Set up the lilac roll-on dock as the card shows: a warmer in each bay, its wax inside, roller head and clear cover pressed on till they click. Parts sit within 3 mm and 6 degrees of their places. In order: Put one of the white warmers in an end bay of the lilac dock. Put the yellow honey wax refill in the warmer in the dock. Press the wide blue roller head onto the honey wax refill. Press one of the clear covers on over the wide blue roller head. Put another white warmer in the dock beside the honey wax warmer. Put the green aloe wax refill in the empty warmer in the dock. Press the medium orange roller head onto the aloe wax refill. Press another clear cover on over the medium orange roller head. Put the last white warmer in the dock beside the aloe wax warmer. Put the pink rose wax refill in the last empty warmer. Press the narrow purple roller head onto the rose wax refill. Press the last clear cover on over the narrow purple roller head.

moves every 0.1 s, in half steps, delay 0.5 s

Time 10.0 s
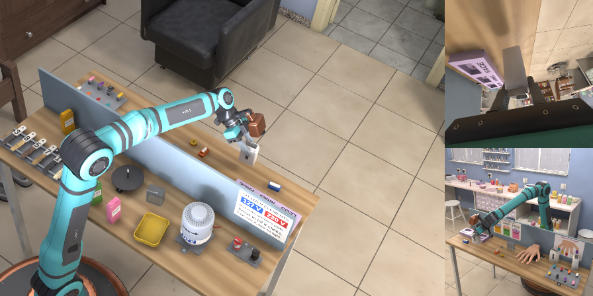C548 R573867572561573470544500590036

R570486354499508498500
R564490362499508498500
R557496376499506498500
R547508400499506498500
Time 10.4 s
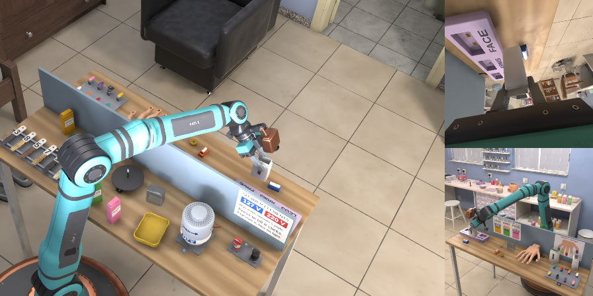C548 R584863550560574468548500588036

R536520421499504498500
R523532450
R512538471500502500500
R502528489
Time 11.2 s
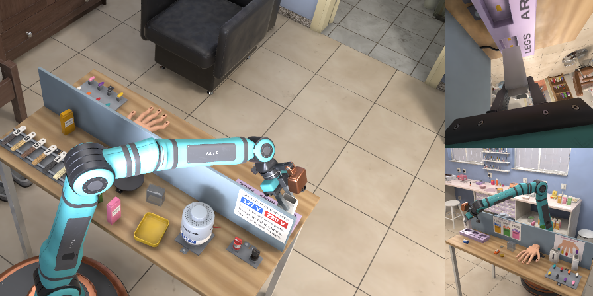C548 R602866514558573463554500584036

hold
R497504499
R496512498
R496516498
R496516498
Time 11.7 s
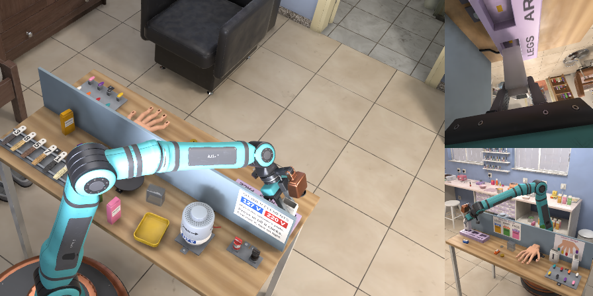C548 R602869513557573463554500584036

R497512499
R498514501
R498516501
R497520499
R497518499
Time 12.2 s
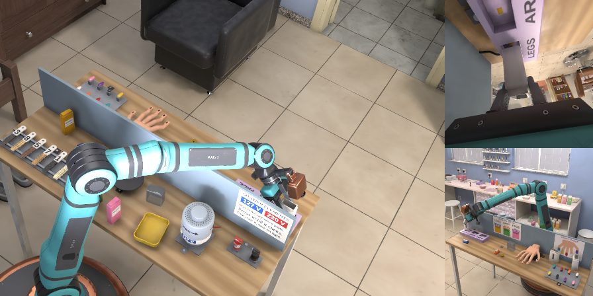C548 R602871513557573463554500584036

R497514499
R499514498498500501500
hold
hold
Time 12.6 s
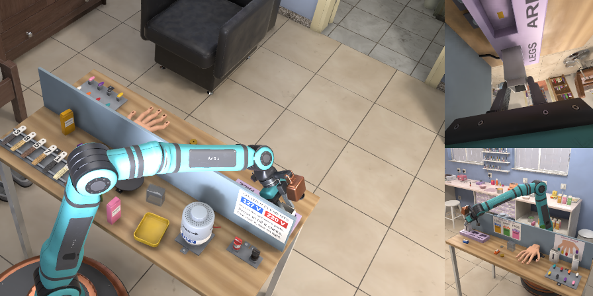C548 R602874513557573463554500584036

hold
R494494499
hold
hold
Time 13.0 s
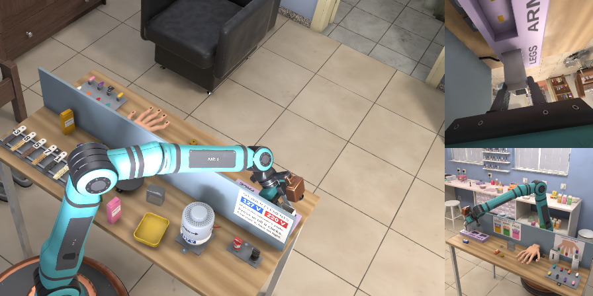C548 R602875513557573463554500584036

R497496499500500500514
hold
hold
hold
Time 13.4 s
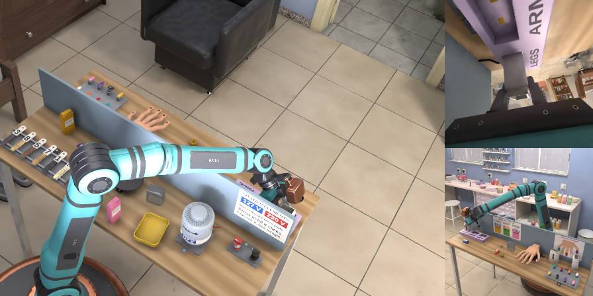C548 R602877513557573463554501584036

hold
hold
R492476503
R485452507
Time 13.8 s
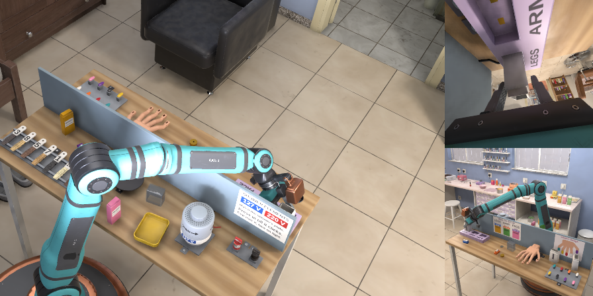C548 R602877513557573463554501584050

R477424512
R469414518
R455416529500496500500
R435424539500492500494
R410432555501488502500
R388436567501484502500
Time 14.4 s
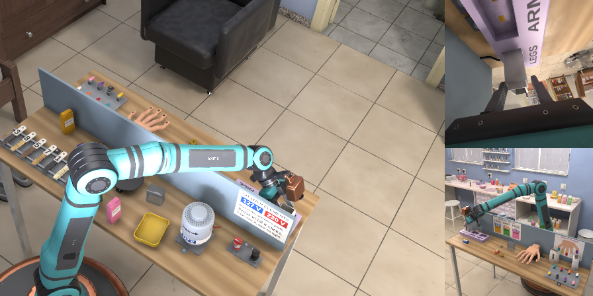C548 R601873513557573463554501584050

R374438573501480502500
R364440572500476500500
R358444570502474499500
R357450567502472499500
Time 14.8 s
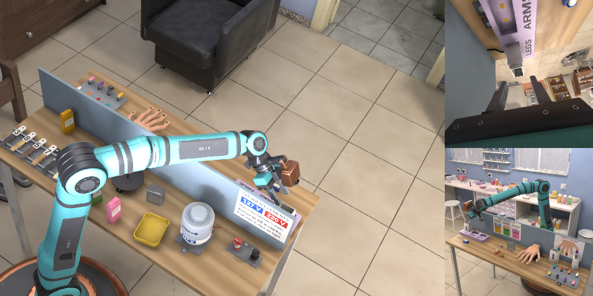C548 R594860518558573464552501585044

R354454566502470499500
R352458562500470500500
R349464560500468500500
R345468555500468500500
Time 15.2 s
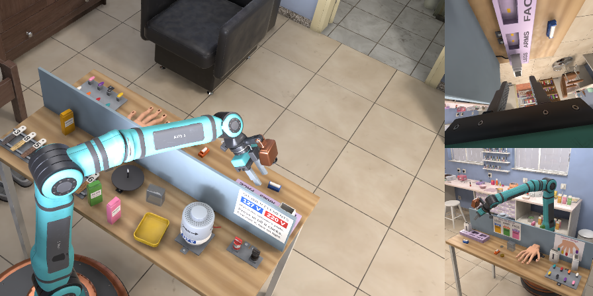C548 R573850530561573471542501591044

R345472555500468500500
R343476551502468500500
R342480550502466500500
R340484549502466500500
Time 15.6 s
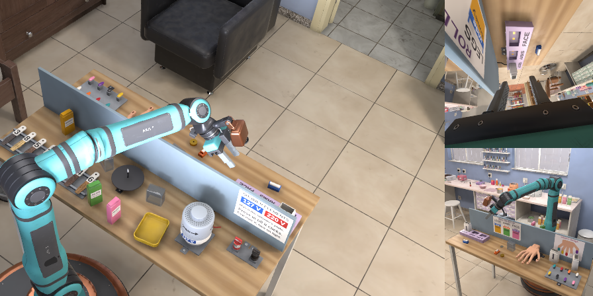C548 R549843541566573482526500597044

R340488547500466500500
R340494547500468500500
R340500547500468500500
R339504548502468500500
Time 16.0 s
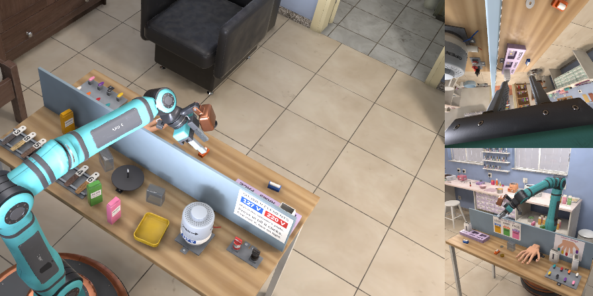C548 R523838551569572494508501600044

R340508549502466500500
R340512550502466500500
R340518553502466502500
R341524555501468502500
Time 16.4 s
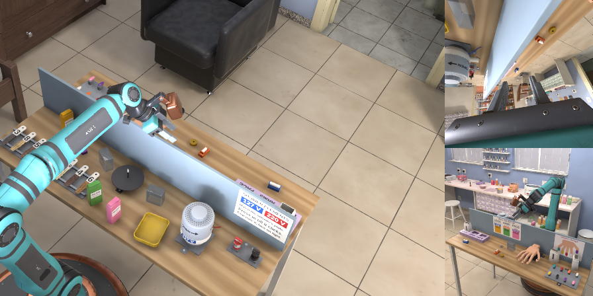C548 R497836559570571507489501599044

R344528557502468501500
R344532560500468500500
R346536563500468500500
R346540564500468500500
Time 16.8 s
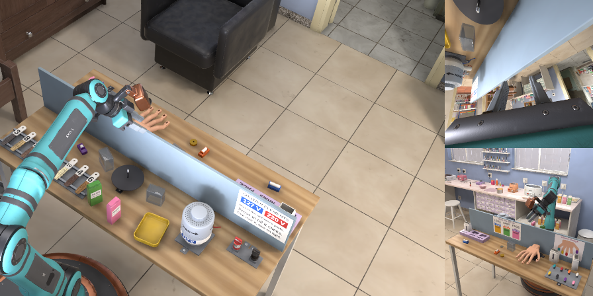C548 R470838567568571520470501596044

R347544566502470501500
R349548567502470501500
R354550566502470501500
R364552564502472501500
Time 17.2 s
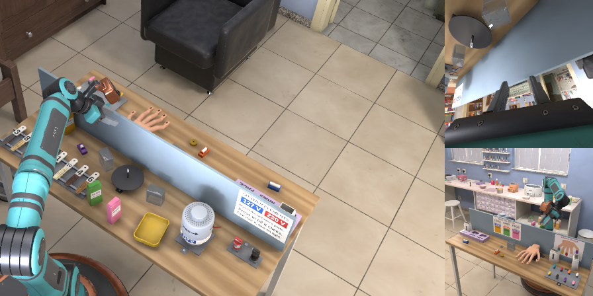C548 R444842576563570532454501589044

R379552559502474501500
R400552554502478501500
R431550542500484500500
R459544533500490500500
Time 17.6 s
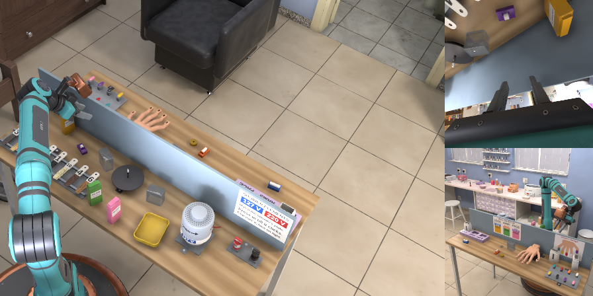C548 R419850587557570543439501579044

R481530518
hold
R499502501501498501500
hold
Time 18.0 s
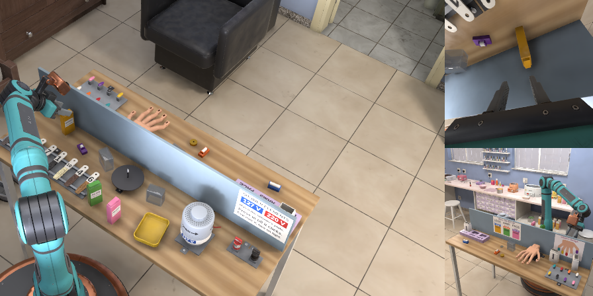C548 R400859597551569551429501570044

hold
hold
R500498497
hold
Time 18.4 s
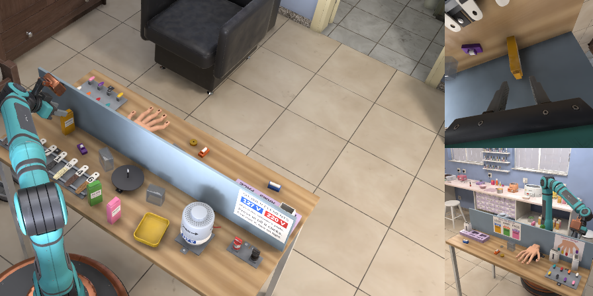C548 R396864600549569552427501568044

R502498496
R502498496
hold
hold
R500498497
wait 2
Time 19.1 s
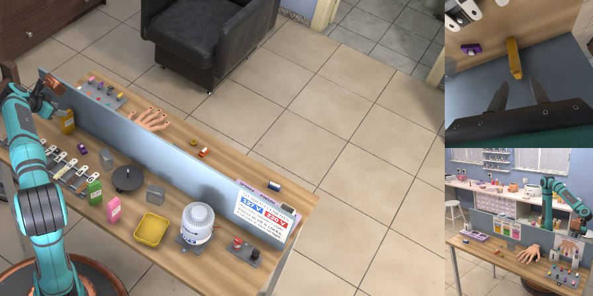C548 R396864600549569553426500567044

R506512503
R511526506500498500500
R516540512
R516544515
R515536514
R511528509
R506512503
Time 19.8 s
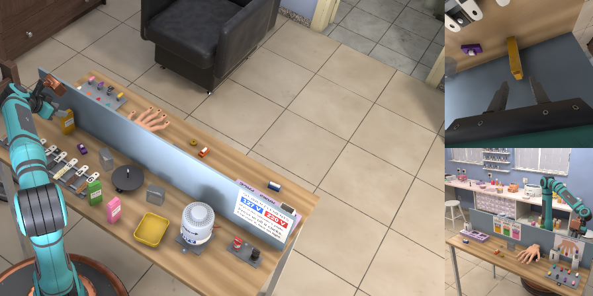C548 R397865601549569553426500567044

hold
hold
R500498497500500500486
hold
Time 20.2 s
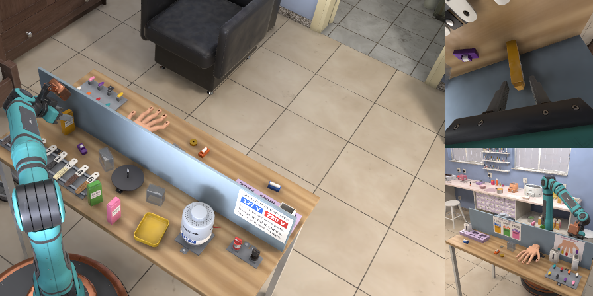C548 R400872603548570553426500567044

hold
R501498499
R501498499501500501487
hold
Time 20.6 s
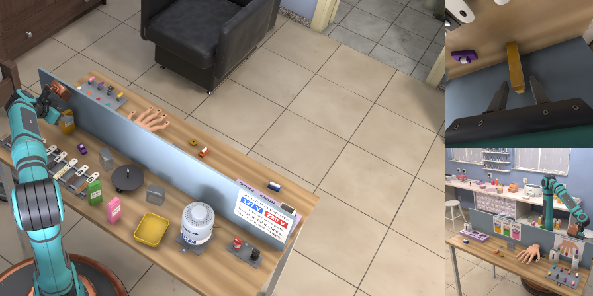C548 R400873604548569553426500567044

hold
R499498499500500500500
hold
R499492499
